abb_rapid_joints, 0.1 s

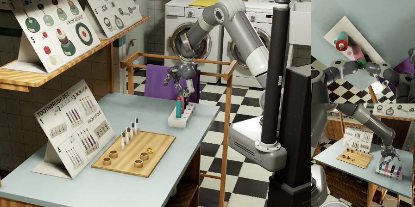R joints -23 33 -27 99 10 46 -25, 682 22 1000, 22 -1 -97, 97 -1 22, 13, tips 0 -22 158, 30 100 174, 0 14 160, -30 100 173. Torso joints 788. Camera -1173 1296 1867, 79 -48 -38, -52 -86 0
MoveAbsJ [-23.2,33.1,-27.1,98.7,9.5,46.3,-25.4], vmax, fine, tool0;
g_MoveTo 12.8;
Set_thumb [0.0,-21.9,157.8];
Set_index [30.3,100.2,173.6];
Set_middle [0.0,14.2,159.8];
Set_ring [-30.3,99.9,173.2];
Set_torso [788.4];

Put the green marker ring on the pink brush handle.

MoveAbsJ [-22.8,33.6,-26.8,99.1,10.2,45.3,-25.5], vmax, fine, tool0;
g_MoveTo 0.0;
Set_thumb [0.0,-20.2,156.9];
Set_index [30.3,100.5,173.4];
Set_middle [0.0,9.8,157.5];
Set_ring [-30.3,100.0,173.2];
